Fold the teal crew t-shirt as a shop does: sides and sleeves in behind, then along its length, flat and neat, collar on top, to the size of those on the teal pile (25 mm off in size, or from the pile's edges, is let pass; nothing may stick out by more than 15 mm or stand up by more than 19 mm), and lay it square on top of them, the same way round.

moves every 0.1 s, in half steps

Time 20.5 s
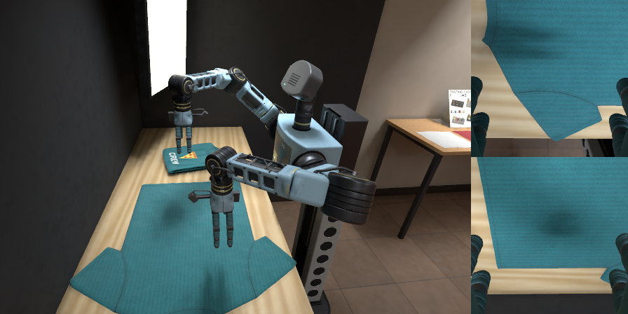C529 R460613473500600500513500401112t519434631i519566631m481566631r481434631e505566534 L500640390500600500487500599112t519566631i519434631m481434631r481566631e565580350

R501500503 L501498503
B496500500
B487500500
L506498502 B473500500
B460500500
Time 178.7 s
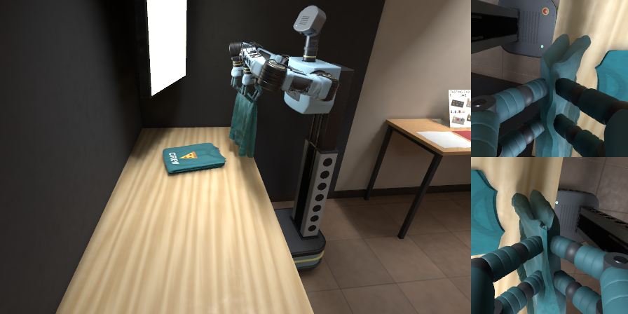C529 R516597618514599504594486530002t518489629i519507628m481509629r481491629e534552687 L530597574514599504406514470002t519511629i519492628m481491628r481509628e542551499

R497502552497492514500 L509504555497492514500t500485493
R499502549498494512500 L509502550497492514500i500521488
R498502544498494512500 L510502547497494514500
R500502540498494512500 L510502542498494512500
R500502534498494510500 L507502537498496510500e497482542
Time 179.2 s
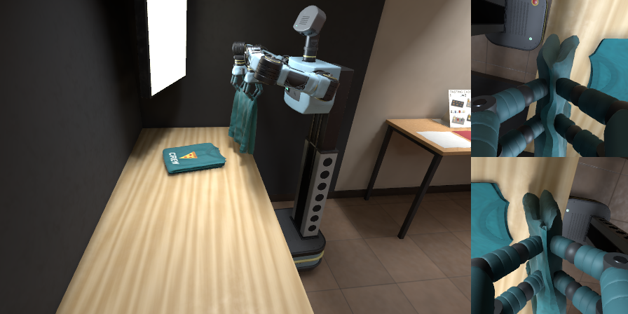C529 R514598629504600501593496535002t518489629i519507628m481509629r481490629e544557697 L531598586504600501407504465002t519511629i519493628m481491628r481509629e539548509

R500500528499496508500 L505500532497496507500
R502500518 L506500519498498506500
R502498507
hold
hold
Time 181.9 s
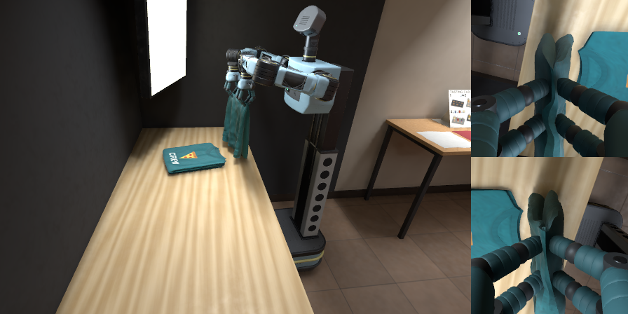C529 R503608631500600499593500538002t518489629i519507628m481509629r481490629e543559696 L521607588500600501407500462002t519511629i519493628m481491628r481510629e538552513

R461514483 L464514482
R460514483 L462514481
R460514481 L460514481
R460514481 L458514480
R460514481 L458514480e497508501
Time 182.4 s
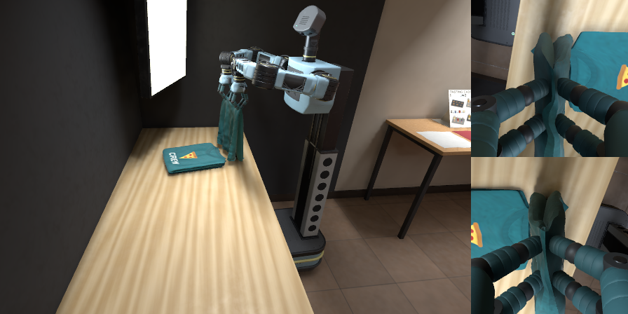C529 R494611627500600499593500538002t518489629i519507628m481509629r481490629e537559691 L511611584500600501407500462002t519511629i519493628m481491628r481510629e537555512

R458514482 L458516480e499504502
R460516483 L460518481499500502500
R461520483e473498470 L462518481
R462520481 L462520481
R462520481 L464520482
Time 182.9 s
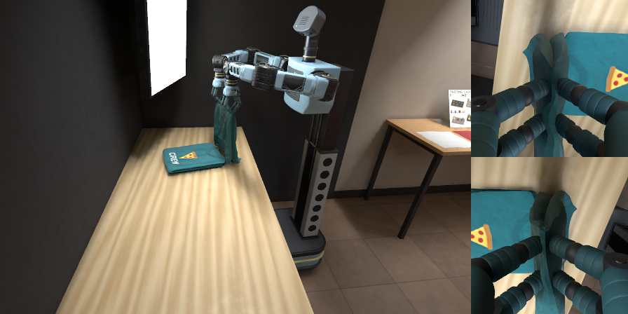C529 R485615624500600499593500538002t518489629i519507628m481509629r481490629e531559685 L502615580500600500407500462002t519511629i519493628m481491628r481510629e537557512

R464522482 L464522482
R466522483 L465522485
R467522485 L465522485
R467520485 L467522485
R469520486 L470522484
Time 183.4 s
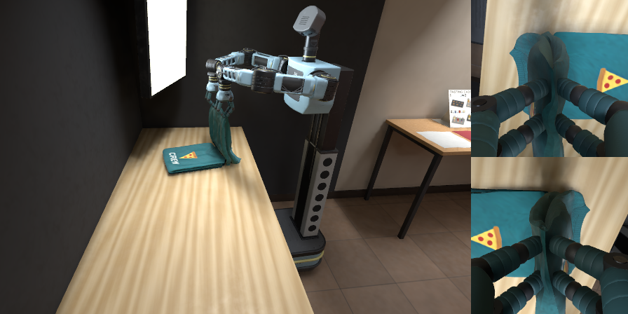C529 R476621620500600499593500538002t518489629i519507628m481509629r481490629e526560679 L493621577500600500407500462002t519511629i519493628m481491628r481510629e536560513

R470522484 L470522484
R472522485 L472522485
R473520486 L473522486
R475520488 L475520486
R476518489 L477520487
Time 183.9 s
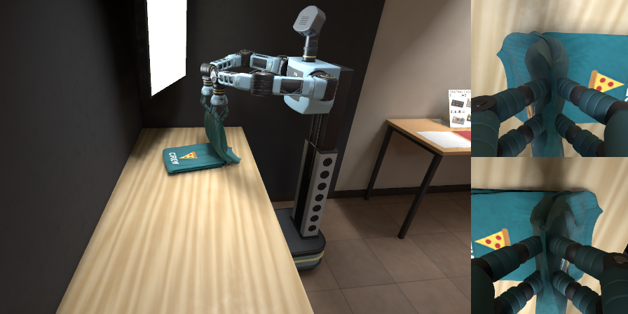C529 R469626617500600499593500538002t518489629i519507628m481509629r481490629e522562673 L486626574500600500407500462002t519511629i519493628m481491628r481510629e536564515

R478518490 L479518488
R481516488 L481516488
R485514490 L483514489
R486512491 L486514491
R491508495
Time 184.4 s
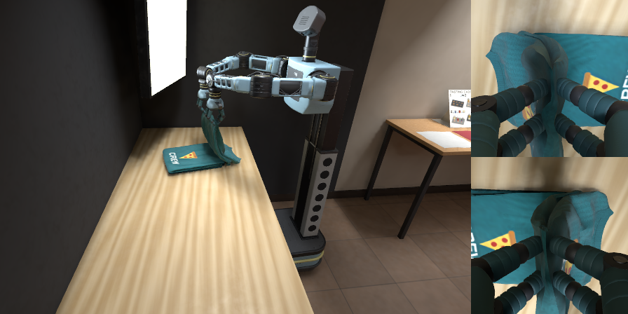C529 R464630615500600499593500538002t518489629i519507628m481509629r481490629e519564669 L482630572500600500407500462002t519511629i519493628m481491628r481510629e535566517

hold
hold
L503498499
hold
hold
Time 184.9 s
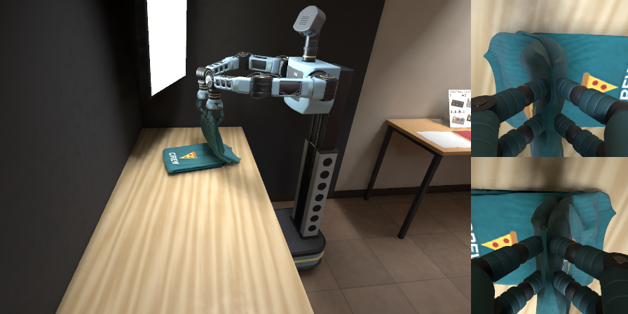C529 R464630615500600499593501538002t518489629i519507628m481509629r481490629e519564668 L481630572500600500407500462002t519511629i519493628m481491628r481510629e535567518

hold
hold
L504498495
R505496498
hold
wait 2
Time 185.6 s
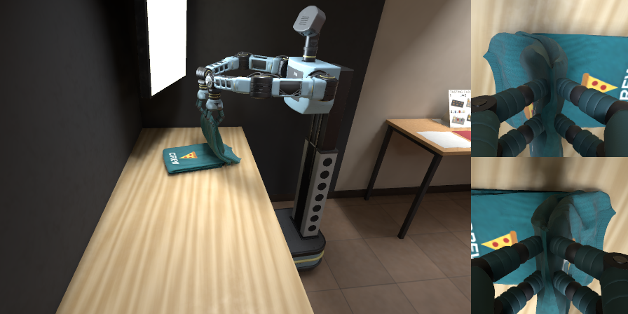C529 R464630615500600499593501538002t518489629i519507628m481509629r481490629e519564668 L481630572500600500407500462002t519511629i519493628m481491628r481510629e535567517

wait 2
L505498498
R507498498 L507498498 B502500500
R509498499 L509498499 B503500500
R511498500 L511498500 B504500500
R513498501 L513498501 B505500500
R516498502 L517498500 B506500500
